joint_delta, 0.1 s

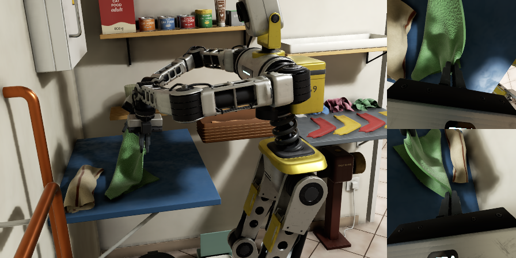R joints 89 67 -103 107 -92 30 120, 520 -220 131, 53 48 -70, 80 -1 60, 3. L joints 86 8 -92 83 82 -78 -10, 462 -55 110, 10 -13 -99, -99 -8 -9, 6. Torso joints 441. Base. Camera 483 1213 588, -14 -94 -31, -98 17 -5

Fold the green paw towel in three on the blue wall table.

R543481511514506583557501 L525545507530538512474501 B500500500
